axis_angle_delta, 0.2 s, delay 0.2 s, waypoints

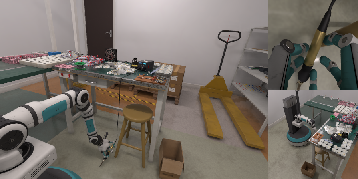R 629 -102 87, 43 -32 -84, -76 -63 -15, 48, tips 0 -27 147, 43 -14 147, 13 18 147, -27 38 147, -27 -9 148. Base. Camera -130 -543 1047, 87 29 -39, 34 -94 6

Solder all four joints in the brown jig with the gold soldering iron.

position: 0.0 -0.1 0.0; rotation: -0.02 0.01 1.00 0.6; gripper: 3.4; thumb: 0.0 0.9 -0.1; index: 0.0 0.0 0.0; middle: -0.4 -0.5 0.0; ring: 0.6 -0.8 0.0; little: 0.8 0.2 -0.1
base: 0.0 0.0 0.0
